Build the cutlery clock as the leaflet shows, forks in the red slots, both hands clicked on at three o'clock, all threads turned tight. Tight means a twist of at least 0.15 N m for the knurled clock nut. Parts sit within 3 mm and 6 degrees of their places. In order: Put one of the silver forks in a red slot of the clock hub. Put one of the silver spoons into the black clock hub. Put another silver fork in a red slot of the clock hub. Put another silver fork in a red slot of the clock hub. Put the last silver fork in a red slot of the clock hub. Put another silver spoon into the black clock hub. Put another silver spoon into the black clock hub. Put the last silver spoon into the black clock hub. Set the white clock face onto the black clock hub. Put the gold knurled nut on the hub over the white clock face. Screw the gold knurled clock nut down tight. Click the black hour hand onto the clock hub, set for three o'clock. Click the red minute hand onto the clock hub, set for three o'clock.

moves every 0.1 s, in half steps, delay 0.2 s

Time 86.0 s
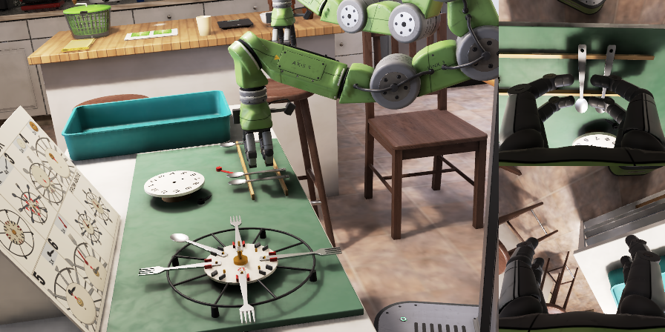C522 R523594722500600500477500403126t518426647i518574647m482574647r482426647e574559671 L498623564500600500511500401021t518519631i518481631m482482631r482518631e571576542

hold
hold
L500498496
hold
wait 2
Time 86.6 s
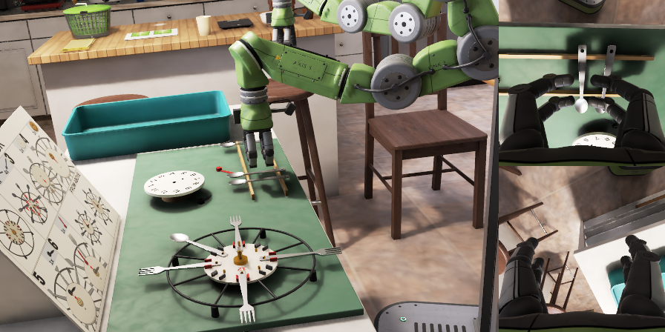C522 R523594722500600500477500403126t518426647i518574647m482574647r482426647e574559672 L498623564500600500511500401021t518519631i518481631m482482631r482518631e571576542

L502514499
L503528501500498500500
L503532501
L502524499
L503514496
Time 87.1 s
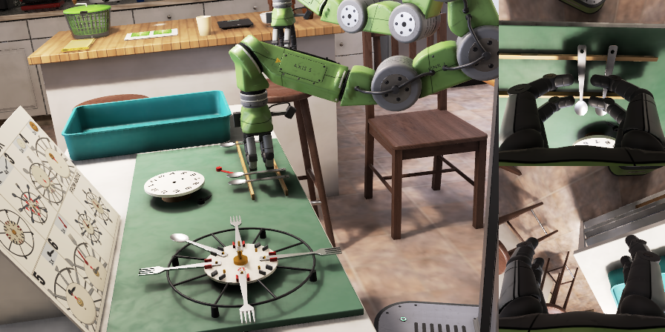C522 R523594722500600500477500403126t518426647i518574647m482574647r482426647e574559671 L498627564500600500512500401021t518519631i518481631m482482631r482518631e571578542

hold
hold
L502498499
Lt500497500i500503500m500503500r500497500
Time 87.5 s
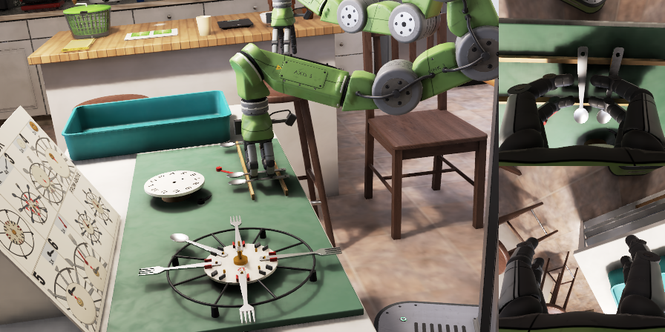C522 R523594722500600500477500403126t518426647i518574647m482574647r482426647e574559671 L498630564500600500512500401021t518519631i518481631m482482631r482518631e571579542

Lt500495500i500505500m500505500r500495500
Lt500495500i500505500m500505500r500495500
Lt500496500i500505500m500505500r500495500
Lt500497500i500505500m500505500r500495500
Lt500497500i500505500m500505500r500495500
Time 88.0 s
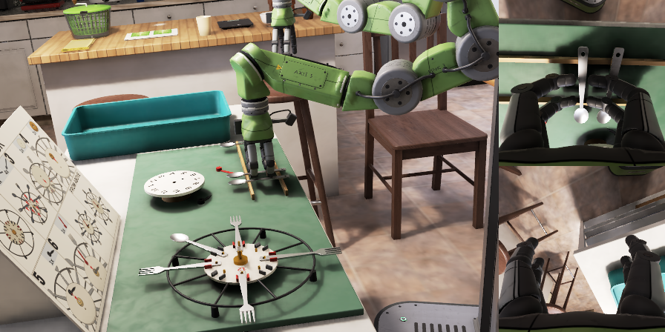C522 R523594722500600500477500403126t518426647i518574647m482574647r482426647e574559672 L498629564500600500512500401012t518514631i518486631m482486631r482514631e571579542

Lt500497500i500505500m500505500r500495500
Lt500501500i500500499m500505500r500495500
Lt500499499i500503498m500502499r500498499
Lt500497497i500507496m500505496r500494496
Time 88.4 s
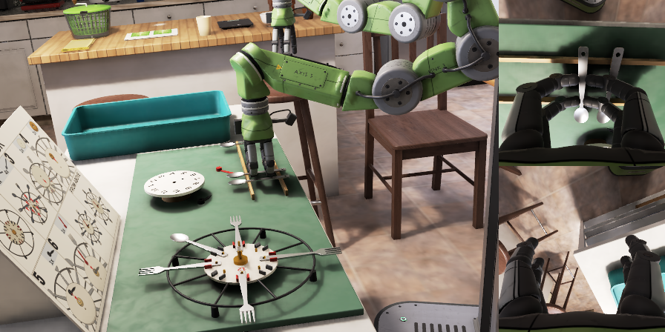C522 R523594722500600500477500403126t518426647i518574647m482574647r482426647e574559671 L498629564500600500512500401006t518511631i518489632m482491631r482509631e571578542

Lt500497498i500506497
Li500507497m500506496
Lt500496498i500508496m500507496r500493496
Lt500495497m500508495r500492495
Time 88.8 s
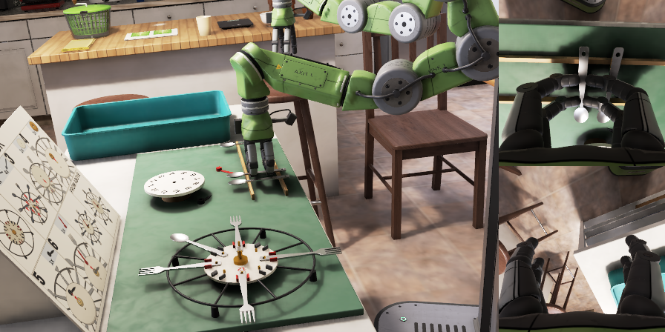C522 R523594722500600500477500403126t518426647i518574647m482574647r482426647e574559672 L498629564500600500512500401006t518512630i518490631m482491631r482509631e571578542

Li500509495r500491495
L501498497i500510494m500509494r500491494
L501488497t500494497i500511494m500510494r500490494
L501472493500498500500t500493496i500512493m500511493r500489493
L497458472500484500500
L493452443500470500500t500492495i500513492m500512492r500487492
L489458406501450502500e496482480
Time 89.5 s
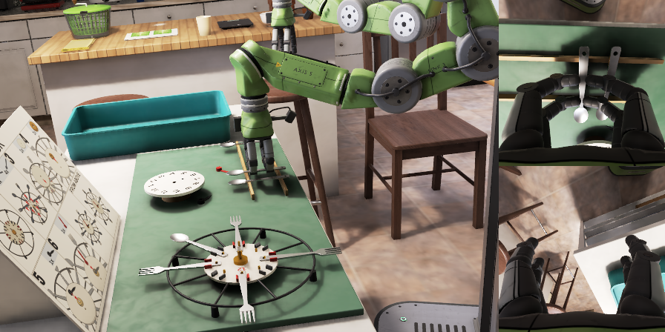C522 R523594722500600500477500403126t518426647i518574647m482574647r482426647e574559672 L498626563500600500513500401006t518512631i518490631m482491631r482509631e571576542

L487470380500436500500e493494474
L489482368500428500500e490498472
L489490363500424500500e487494471
L495496362500422500500e488494468
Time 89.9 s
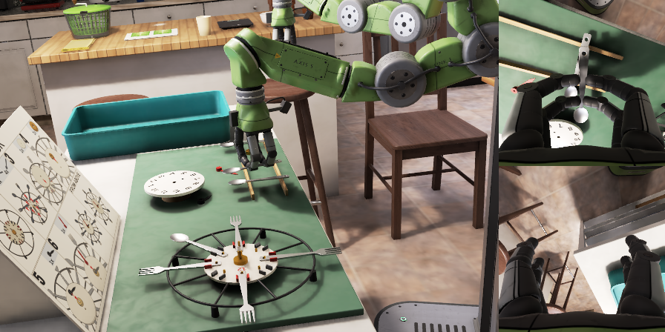C522 R523594722500600500477500403126t518426647i518574647m482574647r482426647e574559672 L495618543500600500549500413006t518512631i518490631m482491631r482509631e570574537

L499498360498422501500
L504498362497422499500
L507500363497420499500
L510500364498418501500
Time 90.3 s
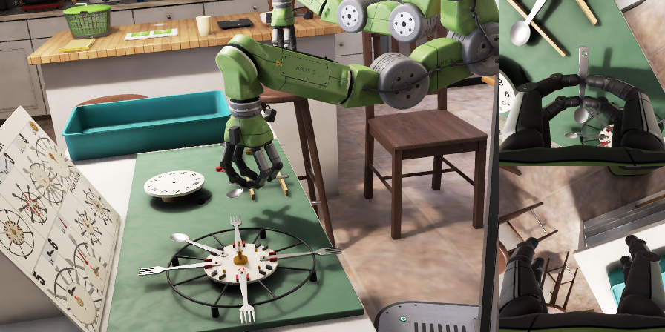C522 R523594722500600500477500403126t518426647i518574647m482574647r482426647e574559672 L494618515500600501587500451006t518512631i518490631m482491631r482509631e567572530

L515500361498418501500
L520498363498418501500
L524500365497418499500
L528504368497420499500
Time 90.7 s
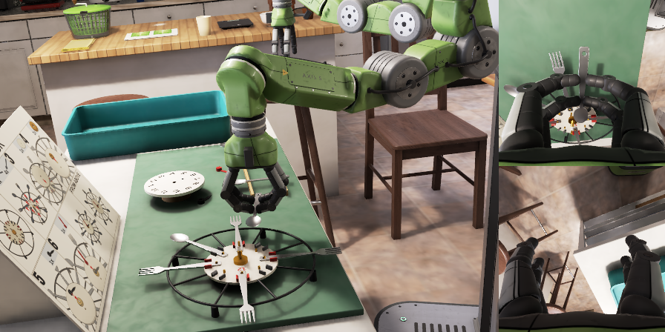C522 R523594722500600500477500403126t518426647i518574647m482574647r482426647e574559672 L497618488500600501600500507006t518512631i518490631m482491631r482509631e564568520

L531508371497422499500
L531514387496430502500
L527520409496442502500
L520524440498462501500
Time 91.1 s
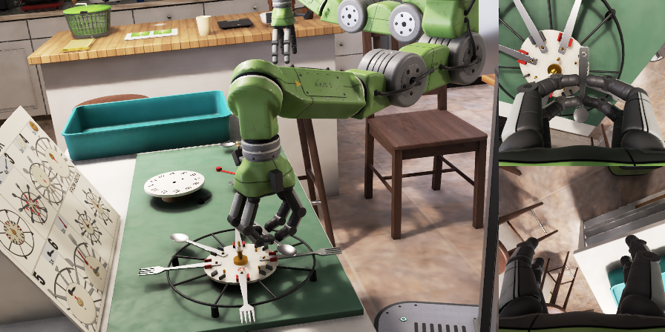C522 R523594722500600500477500403126t518426647i518574647m482574647r482426647e574559672 L502619461501600501581499559006t518512631i518490631m482491631r482509631e561565508

L510524468498480501500
L503520489
L501512497498498501500m500512493r500488492
hold
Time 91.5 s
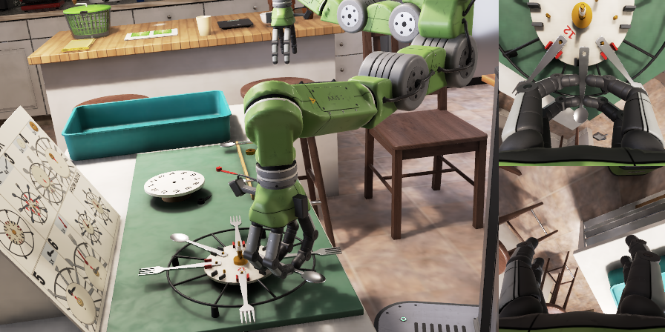C522 R523594722500600500477500403126t518426647i518574647m482574647r482426647e574559672 L506624450500600501564499577006t518512631i518490631m482491631r482509631e560566504

hold
L501500502498500501500
hold
hold
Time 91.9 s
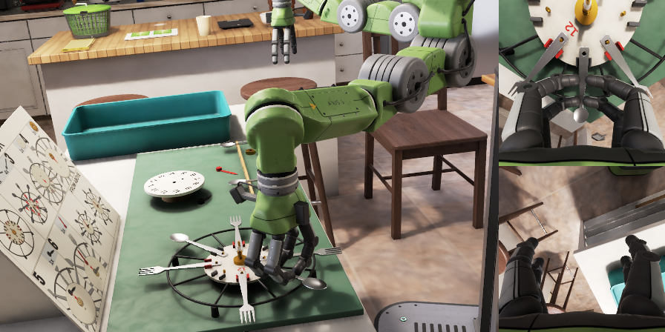C522 R523594722500600500477500403126t518426647i518574647m482574647r482426647e574559672 L506625450500600501564500577006t518512631i518490631m482491631r482509631e560567504

hold
L502498499
hold
L501498502
L501500502502500499500
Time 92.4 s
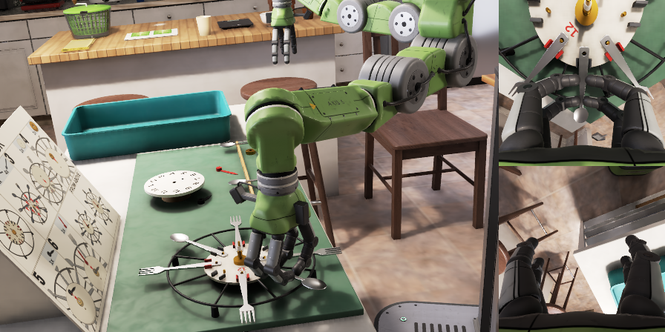C522 R523594722500600500477500403126t518426647i518574647m482574647r482426647e574559672 L506625450500600500564500577006t518512631i518490631m482491631r482509631e560567504

L501500502
L501502502
L501504502
L502506499
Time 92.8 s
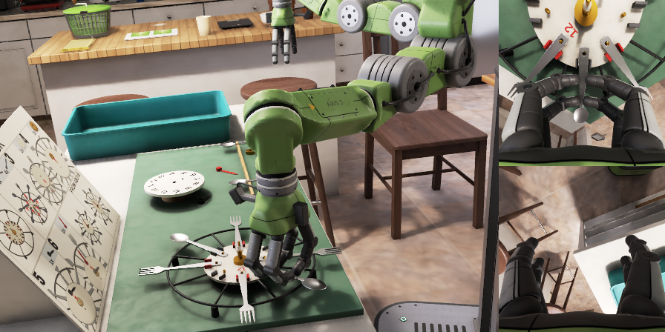C522 R523594722500600500477500403126t518426647i518574647m482574647r482426647e574559672 L505626450500600501564499577006t518512631i518490631m482491631r482509631e560566504

L502506499
L503506501
L503504501
hold
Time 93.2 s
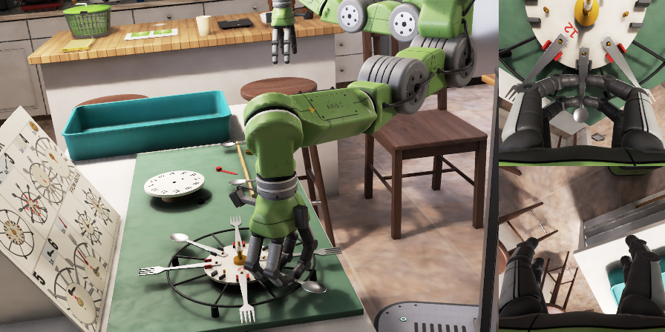C522 R523594722500600500477500403126t518426647i518574647m482574647r482426647e574559672 L505627450500600501564499577006t518512630i518490631m482491631r482509631e560567504

L502500499t500491494i500514491m500511494r500488493
hold
hold
hold
hold
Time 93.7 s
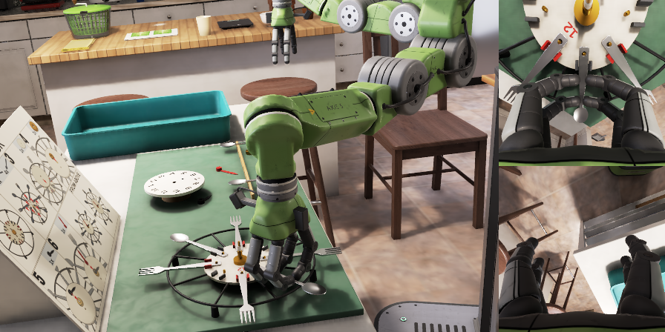C522 R523594722500600500477500403126t518426647i518574647m482574647r482426647e574559672 L505628450500600501564499577006t518512630i518490631m482491631r482509631e560567504

hold
L503500501
L504500503
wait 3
L503500501500498500500t500496497i500508496m500506497r500494497
Lt500501500i500501500m500501500r500499500
Li500499500m500499500r500501500
